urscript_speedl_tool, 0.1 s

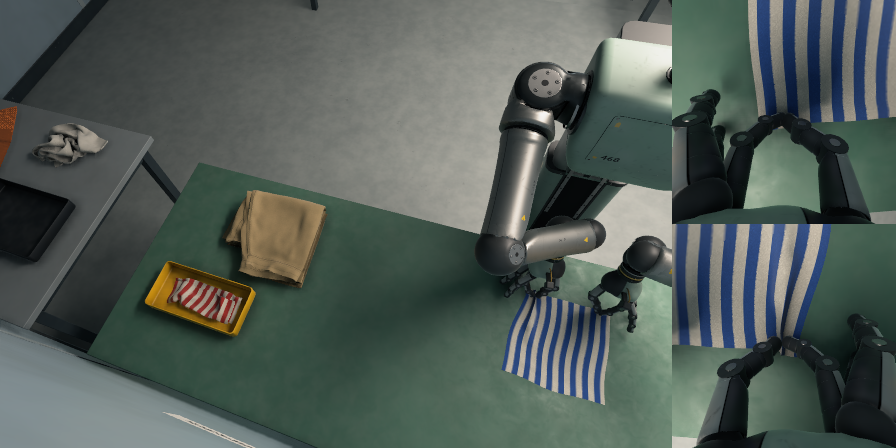R 452 1257 417, -9 92 -38, -98 0 22, 0, tips 0 -12 146, 23 77 145, 0 5 148, -23 88 141. L 618 1258 361, -18 92 -35, -89 0 46, 0, tips 0 6 143, 23 -77 145, 0 -3 147, -23 -80 144. Base. Camera 1280, -9 88 47, 100 10 0

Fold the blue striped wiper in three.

speedl(in_tool([0.015, 0.007, -0.016, -0.02, -0.14, 0.04]), a=5) # right
rq_move(255) # right
set_thumb([0.000, 0.000, 0.000]) # right
set_index([0.000, 0.000, 0.000]) # right
set_middle([0.000, 0.000, 0.000]) # right
set_ring([0.000, 0.000, 0.000]) # right
speedl(in_tool([0.015, -0.005, -0.017, 0.01, -0.14, -0.03]), a=5) # left
rq_move(255) # left
set_thumb([0.000, 0.000, 0.000]) # left
set_index([0.000, 0.000, 0.000]) # left
set_middle([0.000, 0.000, 0.000]) # left
set_ring([0.000, 0.000, 0.000]) # left
set_base([0.000, 0.000, 0.00])
